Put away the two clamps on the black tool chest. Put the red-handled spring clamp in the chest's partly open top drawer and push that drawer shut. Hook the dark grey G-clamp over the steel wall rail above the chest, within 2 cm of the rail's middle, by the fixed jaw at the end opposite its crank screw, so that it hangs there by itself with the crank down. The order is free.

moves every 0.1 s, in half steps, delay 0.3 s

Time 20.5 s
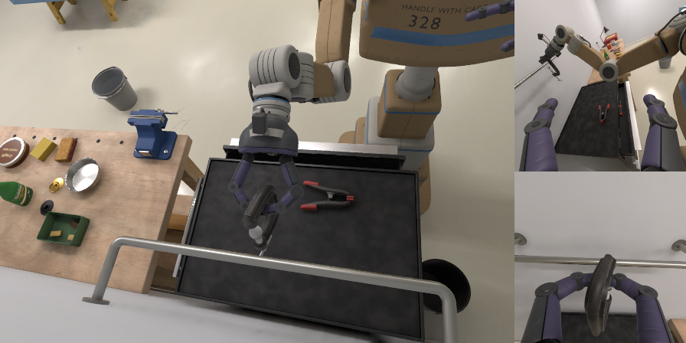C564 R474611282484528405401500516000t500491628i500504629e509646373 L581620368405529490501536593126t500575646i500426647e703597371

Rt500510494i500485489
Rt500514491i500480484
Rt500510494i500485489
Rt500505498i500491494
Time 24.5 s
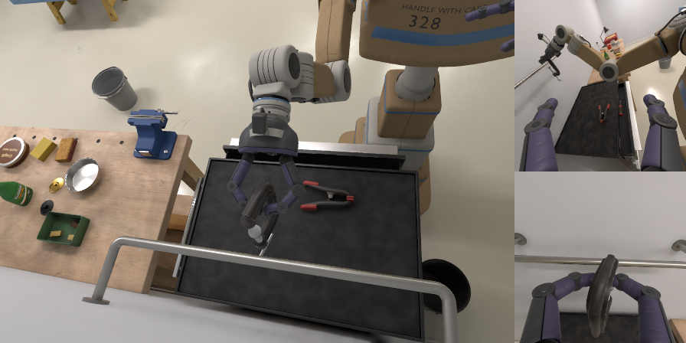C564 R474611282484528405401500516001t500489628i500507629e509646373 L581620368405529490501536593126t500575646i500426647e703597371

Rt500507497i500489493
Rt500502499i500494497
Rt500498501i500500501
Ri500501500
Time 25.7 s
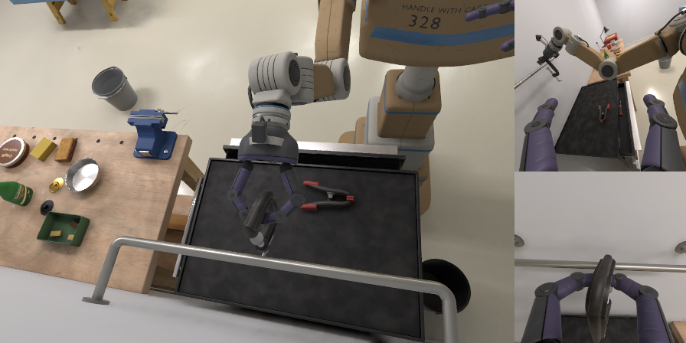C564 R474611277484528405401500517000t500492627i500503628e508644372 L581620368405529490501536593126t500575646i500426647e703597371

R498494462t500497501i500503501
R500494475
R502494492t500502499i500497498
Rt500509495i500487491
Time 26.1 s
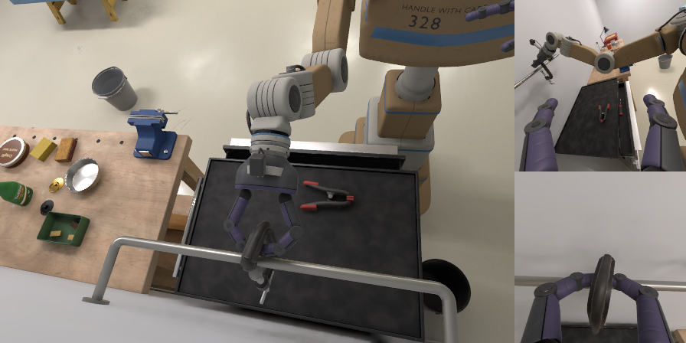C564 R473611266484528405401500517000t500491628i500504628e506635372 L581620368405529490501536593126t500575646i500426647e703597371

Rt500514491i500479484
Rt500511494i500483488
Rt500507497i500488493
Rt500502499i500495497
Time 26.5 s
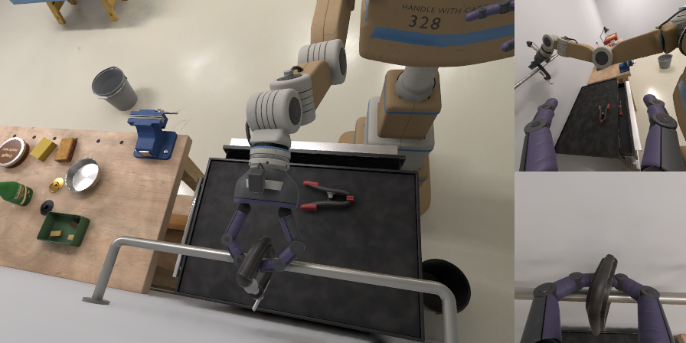C564 R473611261483527405402500517000t500491627i500504628e505630372 L581620368405529490501536593126t500575646i500426647e703597371

Rt500497501i500501500
R501500507t500497501i500502500
R502504508
R503508506t500501500i500499499
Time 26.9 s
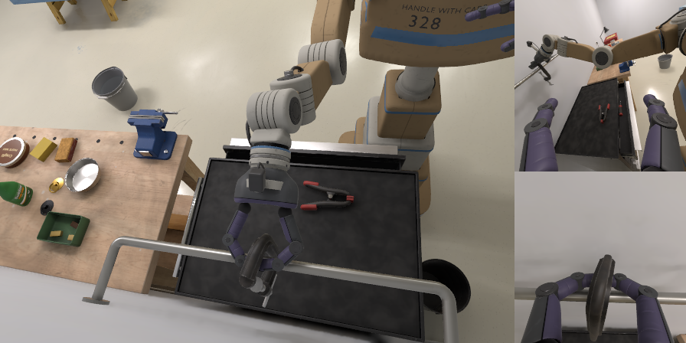C564 R473611261483527405401500517000t500492627i500504629e505630372 L581620368405529490501536593126t500575646i500426647e703597371

R502508505t500507496i500489492
R502508505t500513492i500481486
R501506507i500482486
R502506505t500512492i500481486
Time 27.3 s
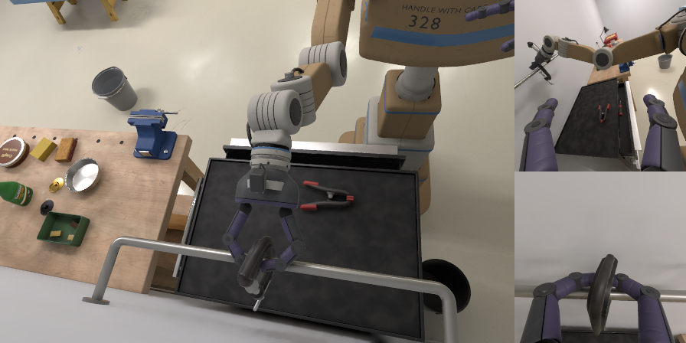C564 R473613262483527405401500517000t500490628i500506630e506632372 L581620368405529490501536593126t500575646i500426647e703597371

R502498505500500500500t500512492
Rt500513492i500480485
hold
Ri500479485
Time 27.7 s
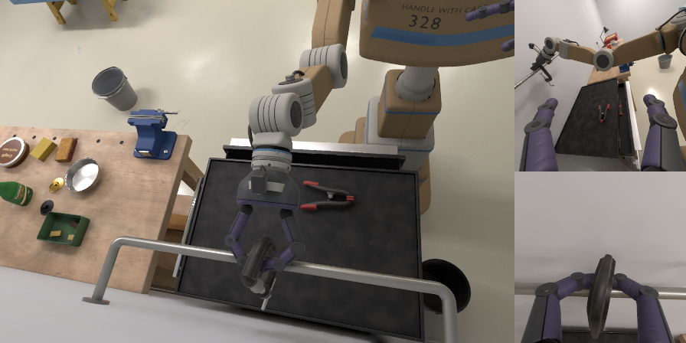C564 R473614262483527405402500517000t500492628i500504628e506633372 L581620368405529490501536593126t500575646i500426647e703597371

hold
Rt500513491
Ri500479484
Rt500514491i500478484
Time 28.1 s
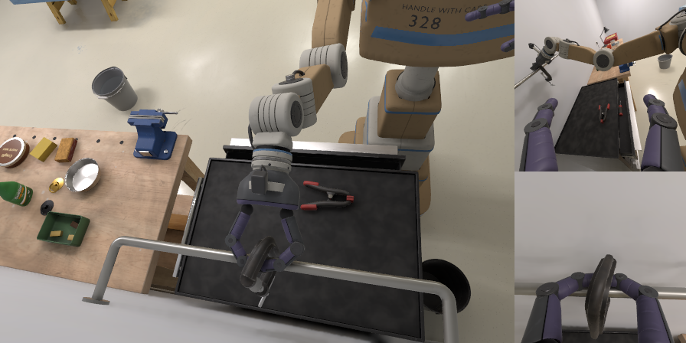C564 R473614262483527405402500517000t500493628i500504629e506633372 L581620368405529490501536593126t500575646i500426647e703597371

hold
hold
Rt500514490i500478483
R500498504
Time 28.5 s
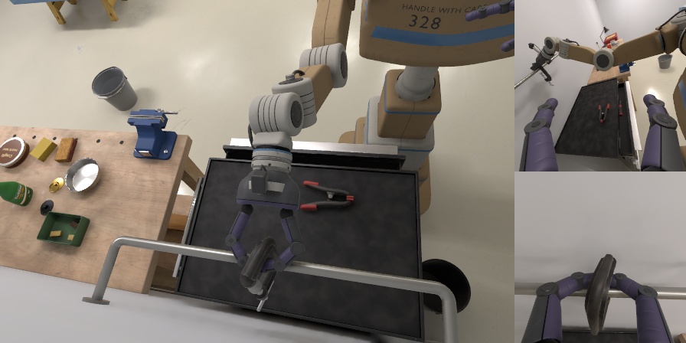C564 R473614262483527405402500517000t500493629i500504630e506633372 L581620368405529490501536593126t500575646i500426647e703597371

hold
hold
hold
hold
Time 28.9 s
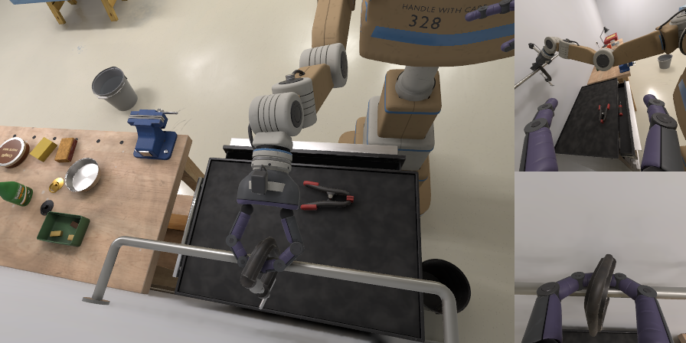C564 R473614262483527405402500517000t500493630i500504631e506633372 L581620368405529490501536593126t500575646i500426647e703597371

hold
hold
Ri500479483
Rt500505495i500489490
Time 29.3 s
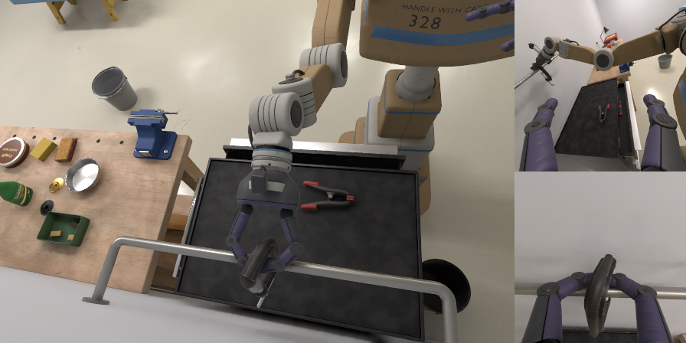C564 R473614262483527405402500517000t500493630i500504631e506633372 L581620368405529490501536593126t500575646i500426647e703597371

Rt500492500i500509498
Rt500482502i500521500
Rt500479503i500524501
Rt500481502i500522501
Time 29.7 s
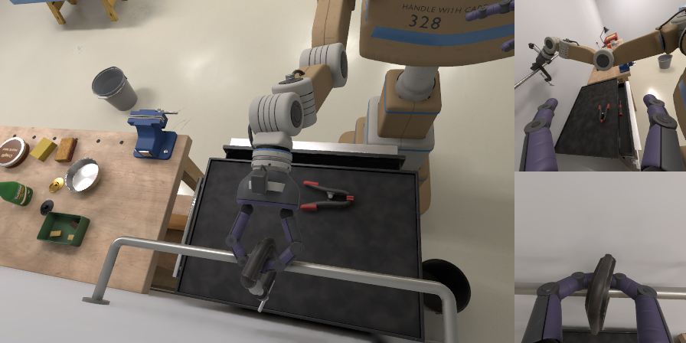C564 R473614262483527405402500517000t500493630i500504630e506633372 L581620368405529490501536593126t500575646i500426647e703597371

Rt500487501i500516500
Rt500491502i500502499
Rt500503501i500485495
Rt500513498i500474490
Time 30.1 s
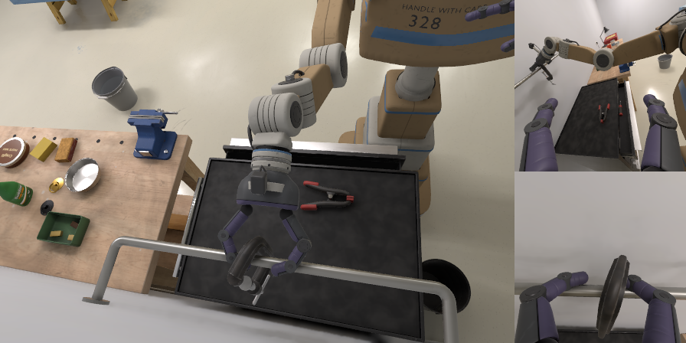C564 R473614262483527405402500517035t500473631i500525630e506633372 L581620368405529490501536593126t500575646i500426647e703597371

Rt500518495i500473487
Rt500514494i500483492
R500496504t500507495i500499501
Rt500500499i500509507
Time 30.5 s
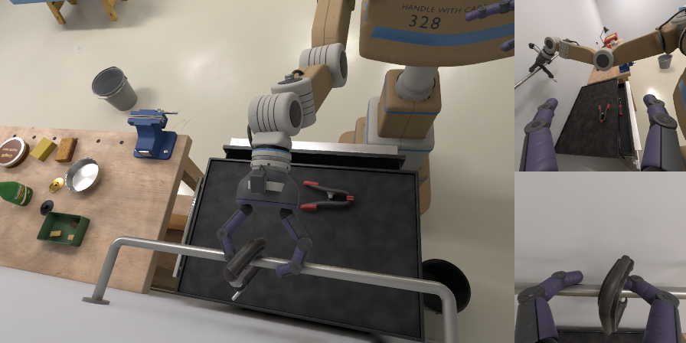C564 R473614262484527405401501517032t500471632i500519627e506633372 L581620368405529490501536593126t500575646i500426647e703597371

Rt500496501i500513507
Rt500495502i500512505
Rt500495502i500509503
Rt500496501i500506501
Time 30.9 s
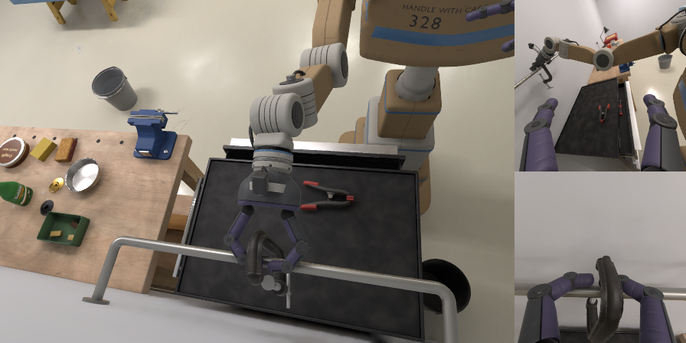C564 R474614261483527405402500517008t500483626i500508624e506632372 L581620368405529490501536593126t500575646i500426647e703597371

Rt500496501i500504501
Ri500503500
R502496505
Rt500498501i500502500
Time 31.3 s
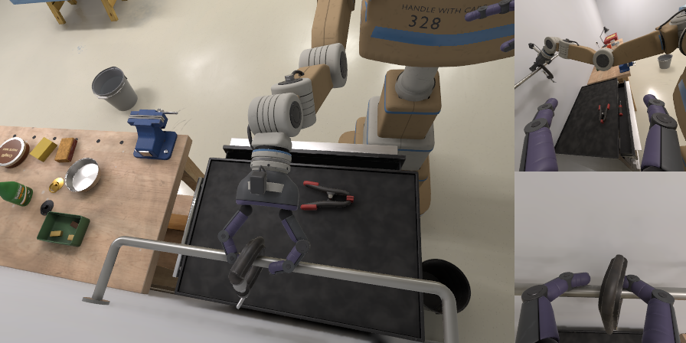C564 R473614262483527405402500517026t500478629i500520629e506633372 L581620368405529490501536593126t500575646i500426647e703597371

hold
Ri500502501
R502494505
Ri500501500
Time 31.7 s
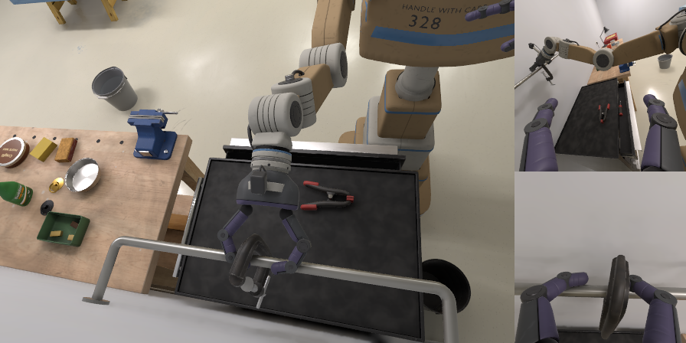C564 R473614262484527405401500517031t500476629i500523630e506632372 L581620368405529490501536593126t500575646i500426647e703597371

hold
hold
hold
hold
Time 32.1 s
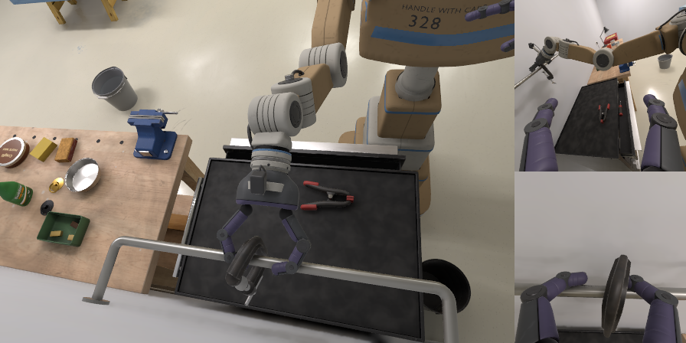C564 R473614262483527405402500517034t500475630i500525631e506632372 L581620368405529490501536593126t500575646i500426647e703597371

hold
hold
hold
hold
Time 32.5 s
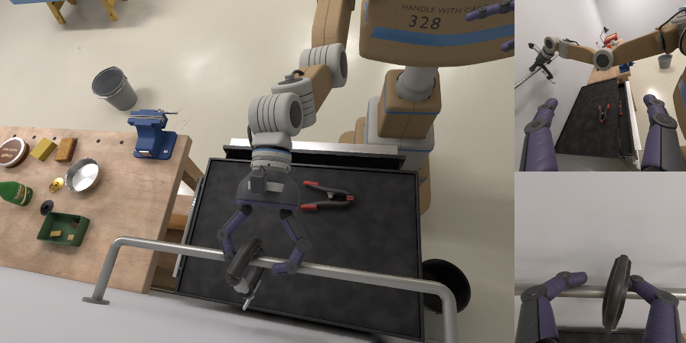C564 R473614262483527405402500517034t500474630i500525631e506632372 L581620368405529490501536593126t500575646i500426647e703597371

hold
hold
hold
hold
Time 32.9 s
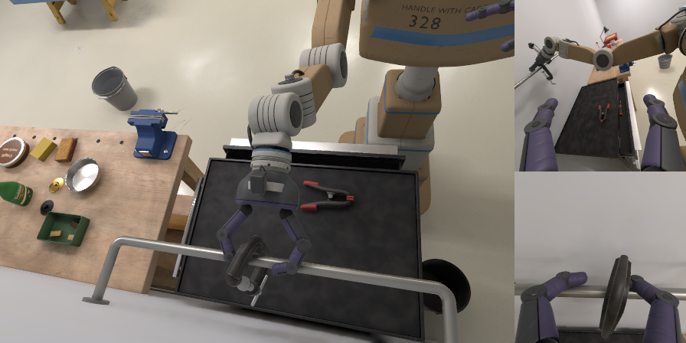C564 R473614262483527405402500517034t500474630i500525631e506632372 L581620368405529490501536593126t500575646i500426647e703597371

R508496507
R513498505
R517498502
R519498499
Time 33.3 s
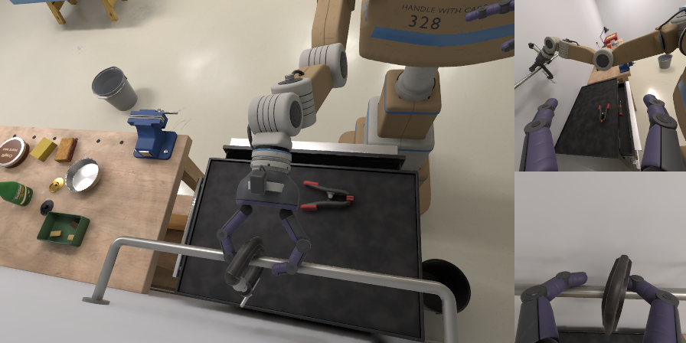C564 R473614262483527405402500517034t500474630i500525631e506632372 L581620368405529490501536593126t500575646i500426647e703597371

R518498496
R514498496
R508498498
R503498499
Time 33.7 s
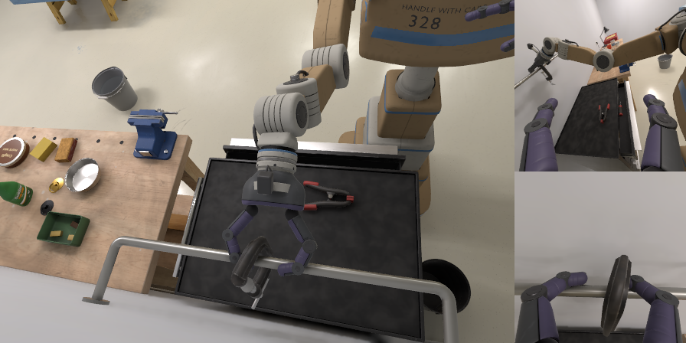C564 R476614261483527405402500517034t500475630i500526631e507633371 L581620368405529490501536593126t500575646i500426647e703597371

R500498500
R495498502
R490498501
R489500503
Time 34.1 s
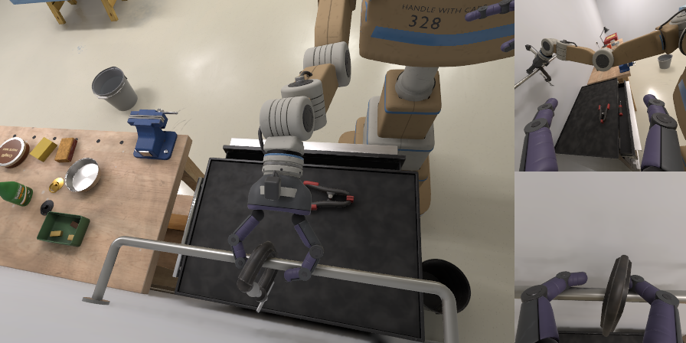C564 R477614259483527405401500517034t500475630i500526631e508631371 L581620368405529490501536593126t500575646i500426647e703597371

R492498502
R492498502
R493498501
hold
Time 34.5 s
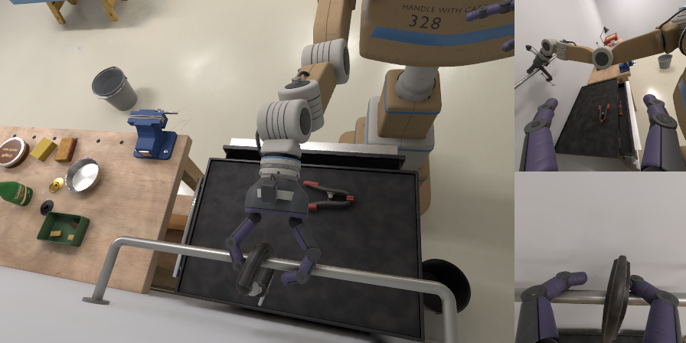C564 R476614259483527405402500517034t500474630i500525630e507630372 L581620368405529490501536593126t500575646i500426647e703597371

R498498504
hold
hold
hold
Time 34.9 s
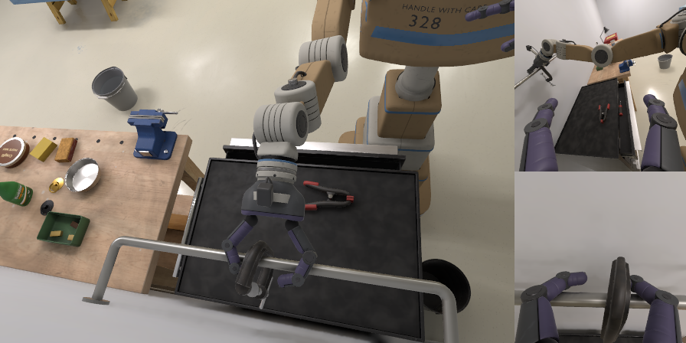C564 R475615258483527405402500517034t500474630i500524630e506628372 L581620368405529490501536593126t500575646i500426647e703597371

hold
Rt500498500i500503501
Rt500495501i500506501
Rt500493501i500508501
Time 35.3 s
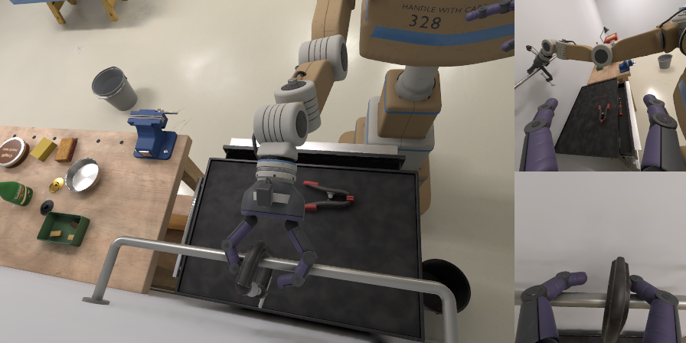C564 R475615258483527405402500518033t500474630i500524630e506628372 L581620368405529490501536593126t500575646i500426647e703597371

Rt500494501i500508501
Rt500496500i500507501
R501496507i500506501
R497490514i500506501
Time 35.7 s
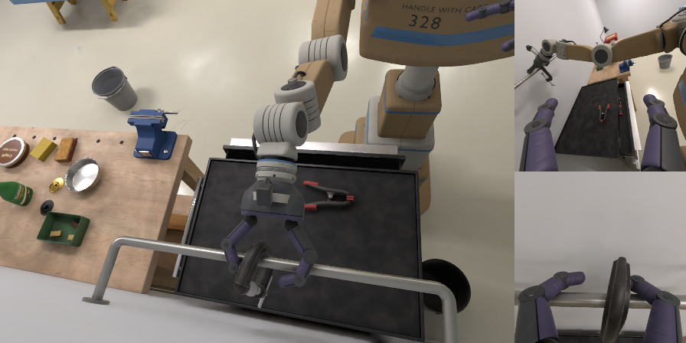C564 R475615258483527405402500518040t500470631i500526630e506628372 L581620368405529490501536593126t500575646i500426647e703597371

R495484527t500499499i500504501
R495482538t500500499i500503501
R501480548i500501501
R507480563t500501500i500499500
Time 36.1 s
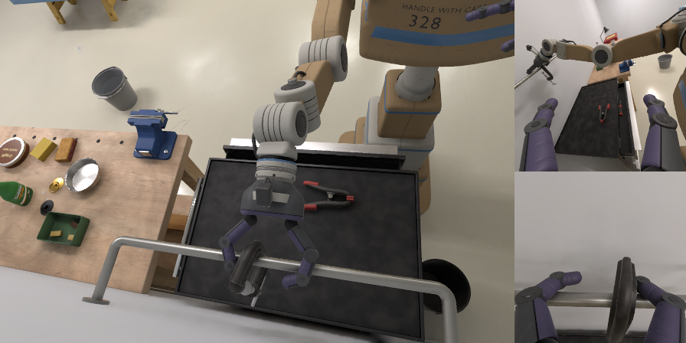C564 R474614258483527405402500518050t500466631i500533630e506628372 L581620368405529490501536593126t500575646i500426647e703597371

R512482577
R516484584502498501500i500497499
R515484577i500496499
R511492559
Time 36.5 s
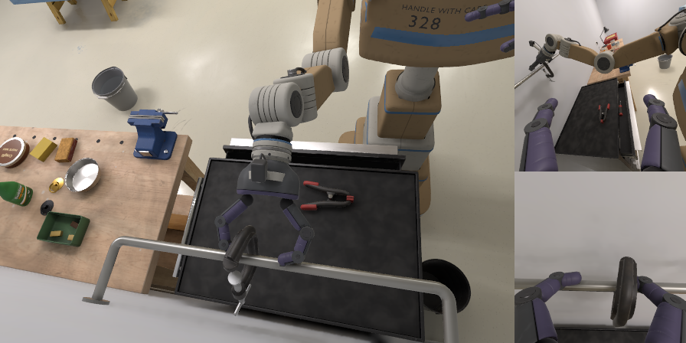C564 R474612267483527405402500517053t500467630i500536632e507637372 L581620368405530490501536593126t500575646i500426647e703597371

R507496541
R504498523
R501498510502500501500
hold
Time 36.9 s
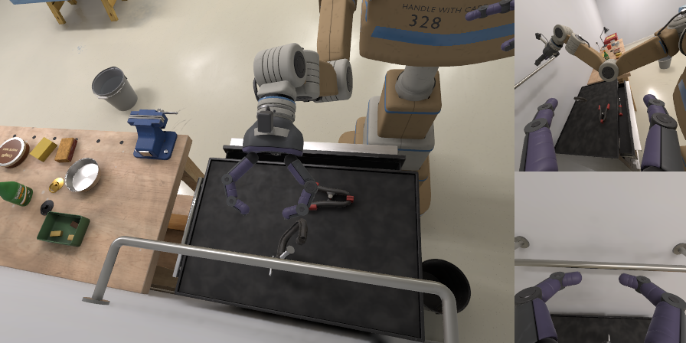C564 R476609282484527405401500517049t500467630i500533631e510646373 L581620368405529490501536593126t500575646i500426647e703597371

hold
hold
hold
hold
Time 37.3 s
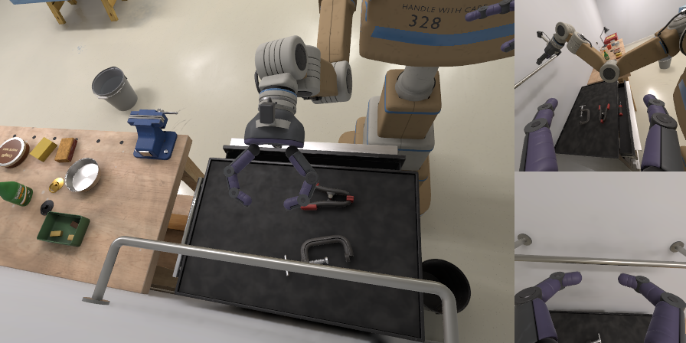C564 R477609284484527405401499517048t500467630i500532631e510647373 L581620368405529490501536593126t500575646i500426647e703597371

R501498503
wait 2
R502502505t500504500i500495500
R503506506
hold
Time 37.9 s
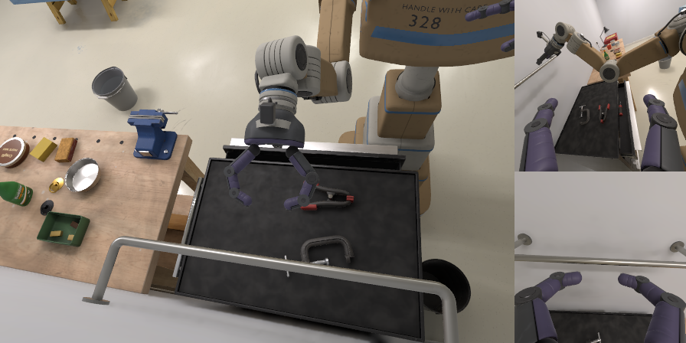C564 R477609284484528405401499517048t500467630i500532631e510647373 L581620368405529490501536593126t500575646i500426647e703597371

R503500504t500503500i500499499
Rt500502500i500499500
hold
R499500502
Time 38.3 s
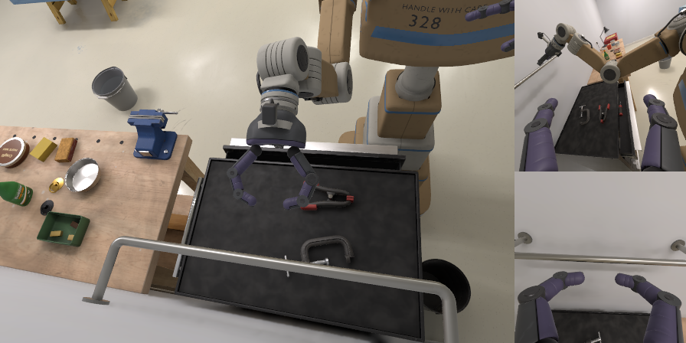C564 R477610284484527405401499517040t500471630i500528631e510648373 L581620368405529490501536593126t500575646i500426647e703597371

R505520498504498500500
R521568486513496501500
R542638473527492501500e507556517
R566708472538486502500e509584530
R585762487547480501500e516598541
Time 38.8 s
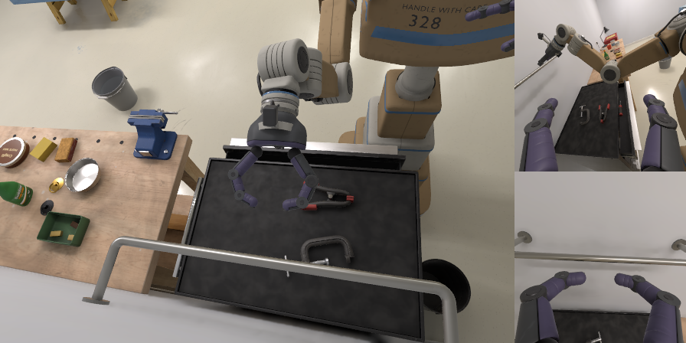C564 R478612284484529405401499516038t500473630i500527631e510649373 L581620368405529490501536593126t500575646i500426647e703597371

R597786514551476498500e524600552
R604782543550476496500e527594558
R600758566547478494500e526580560
R582700570538482493500e520558550
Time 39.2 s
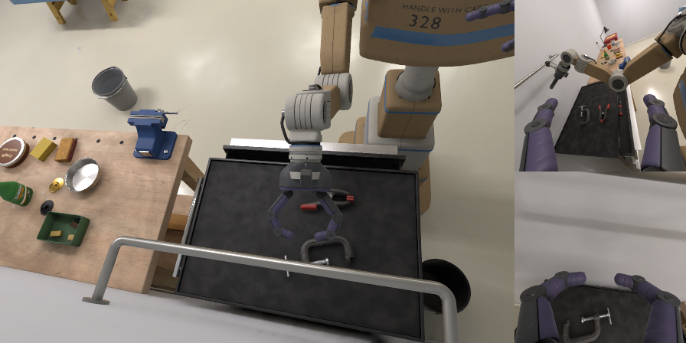C564 R491652279492551414400495507038t500473630i500527631e513665379 L581621368405530490501536593126t500575646i500426647e703597371

R552618551525488496500e511530529
R526556528514494496500e506512510
R506514510
hold
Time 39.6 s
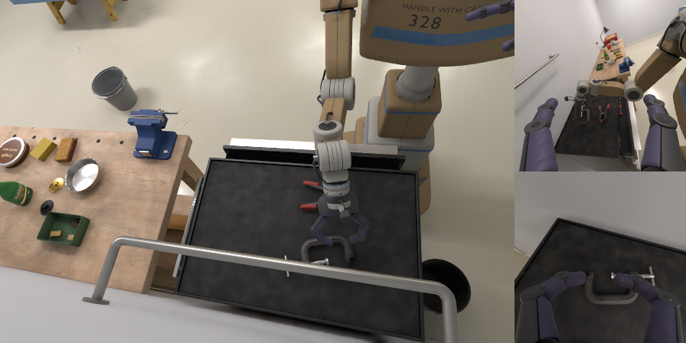C564 R510704290504575434400498491038t500473630i500527631e518682392 L581620368405529490501536593126t500575646i500426647e703597371

hold
hold
hold
hold
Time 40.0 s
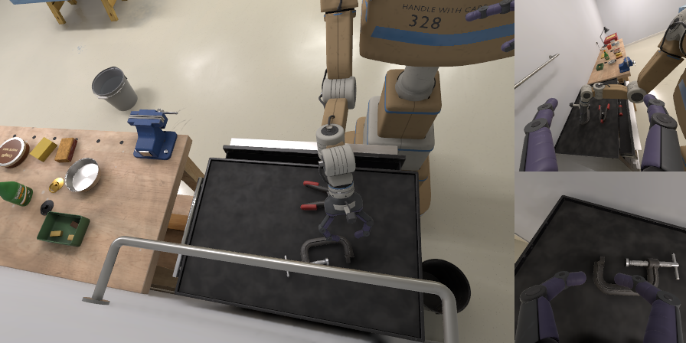C564 R514712293507579439401500488038t500473630i500527631e519685394 L581620368405529490501536593126t500575646i500426647e703597371

R499494502
hold
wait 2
R498512499
R501528494
